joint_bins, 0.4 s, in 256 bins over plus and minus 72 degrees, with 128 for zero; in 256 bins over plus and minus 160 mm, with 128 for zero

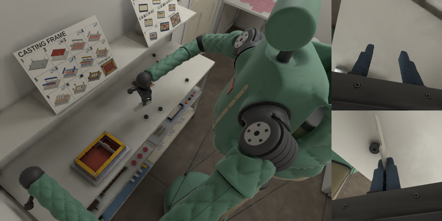R joints 25 55 -55 120 51 -89 16, 543 -285 936, -4 -3 -100, 62 -78 0, 2. L joints 40 38 -45 80 52 -91 -75, 845 360 936, -1 0 -100, 98 -19 -1, 46. Torso joints 942. Base. Camera 389 625 2027, 1 -63 -78, -98 -15 12

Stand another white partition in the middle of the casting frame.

145 110 118 118 136 121 81 0 128 128 128 128 128 128 128 106 128 128 128 128
